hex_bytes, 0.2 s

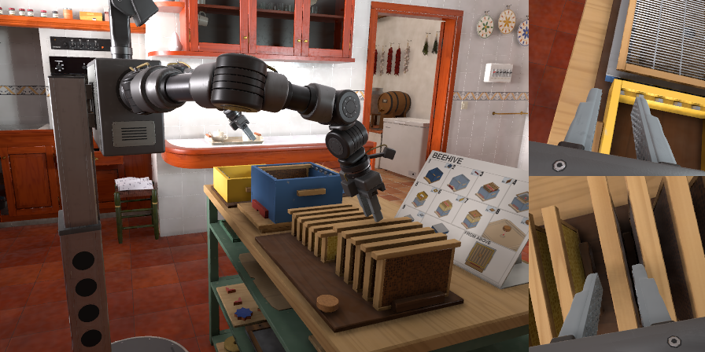R 272 305 901, 40 91 15, 34 0 -94, 31. L -55 234 1760, 58 79 21, 34 0 -94, 30. Base. Camera 470, 0 23 97, 100 -1 0

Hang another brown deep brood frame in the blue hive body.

7C0801886800800800B8B800800800800800800B92800800800
